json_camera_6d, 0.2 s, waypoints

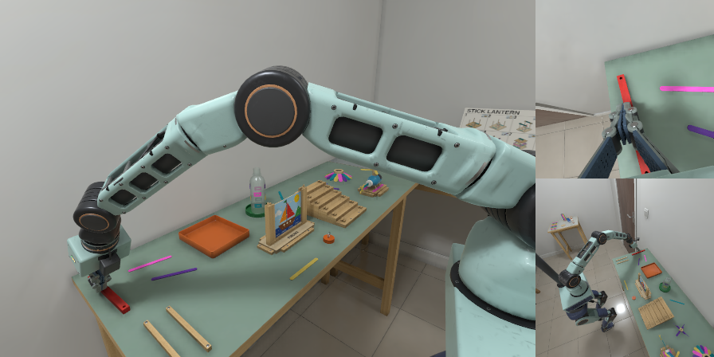R -392 244 659, -38 69 61, 64 -28 71, 0. Base. Camera 476, -4 -94 -35
{"arm": {"position": [-0.392, 0.244, 0.659], "rotation": [-0.669, -0.661, 0.340, 0.642, -0.283, 0.713], "gripper": 0.000}, "base": [0.000, 0.000, 0.000]}

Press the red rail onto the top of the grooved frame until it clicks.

{"arm": {"position": [-0.392, 0.237, 0.655], "rotation": [-0.669, -0.661, 0.340, 0.642, -0.283, 0.713], "gripper": 0.036}, "base": [0.000, 0.000, 0.000]}
